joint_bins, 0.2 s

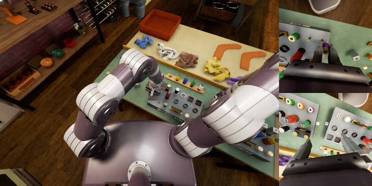R joints 53 14 27 110 0 29 -52, 263 -455 238, 1 -1 -100, 1 100 -1, 94. L joints -42 42 29 81 -1 28 13, 379 -93 121, 1 1 -100, 49 87 1, 22. Torso joints 806. Base. Head 0 62. Camera 6 -3 863, 47 0 -88, 0 -100 0

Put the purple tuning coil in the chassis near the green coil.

128 128 128 128 128 128 128 255 123 127 127 128 128 130 133 0 128 128 128 128 128 128
